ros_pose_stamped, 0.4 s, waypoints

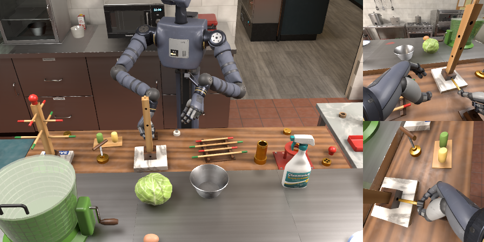R 682 -21 53, 52 54 -66, 23 -84 -50, 7, tips 15 32 124, 16 62 125, 7 45 63, -10 43 56, -22 42 50. L 645 152 175, 31 -53 -79, -92 -37 -11, 47, tips 15 -16 124, 23 -77 125, 7 -78 126, -9 -41 66, -21 -39 59. Base. Camera 1991 480 1127, -79 -20 -57, -23 97 -2
right_pose: {position: {x: 0.6823, y: -0.0206, z: 0.0531}, orientation: {x: -0.911, y: -0.033, z: -0.295, w: 0.285}}
right_gripper: {position: 0.0068}
right_thumb: {thumb_x: 0.0146, thumb_y: 0.0316, thumb_z: 0.1236}
right_index: {index_x: 0.0158, index_y: 0.0621, index_z: 0.1251}
right_middle: {middle_x: 0.0065, middle_y: 0.0448, middle_z: 0.0627}
right_ring: {ring_x: -0.0100, ring_y: 0.0433, ring_z: 0.0556}
right_little: {little_x: -0.0218, little_y: 0.0419, little_z: 0.0504}
left_pose: {position: {x: 0.6446, y: 0.1519, z: 0.1748}, orientation: {x: 0.774, y: -0.543, z: 0.295, w: 0.135}}
left_gripper: {position: 0.0465}
left_thumb: {thumb_x: 0.0150, thumb_y: -0.0158, thumb_z: 0.1242}
left_index: {index_x: 0.0234, index_y: -0.0770, index_z: 0.1255}
left_middle: {middle_x: 0.0066, middle_y: -0.0776, middle_z: 0.1255}
left_ring: {ring_x: -0.0095, ring_y: -0.0405, ring_z: 0.0661}
left_little: {little_x: -0.0214, little_y: -0.0394, little_z: 0.0593}
base: {forward: 0.0000, left: 0.0000, turn_left: 0.000}

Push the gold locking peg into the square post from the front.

right_pose: {position: {x: 0.6920, y: -0.0174, z: 0.0533}, orientation: {x: -0.910, y: -0.029, z: -0.299, w: 0.285}}
right_gripper: {position: 0.0000}
right_thumb: {thumb_x: 0.0166, thumb_y: 0.0466, thumb_z: 0.1196}
right_index: {index_x: 0.0175, index_y: 0.0461, index_z: 0.1200}
right_ring: {ring_x: -0.0101, ring_y: 0.0435, ring_z: 0.0554}
right_little: {little_x: -0.0214, little_y: 0.0419, little_z: 0.0504}
left_pose: {position: {x: 0.6446, y: 0.1521, z: 0.1748}, orientation: {x: 0.774, y: -0.543, z: 0.295, w: 0.135}}
left_gripper: {position: 0.0472}
left_thumb: {thumb_x: 0.0151, thumb_y: -0.0151, thumb_z: 0.1242}
left_index: {index_x: 0.0234, index_y: -0.0774, index_z: 0.1254}
left_middle: {middle_x: 0.0065, middle_y: -0.0781, middle_z: 0.1255}
left_ring: {ring_x: -0.0095, ring_y: -0.0405, ring_z: 0.0657}
left_little: {little_x: -0.0214, little_y: -0.0395, little_z: 0.0591}
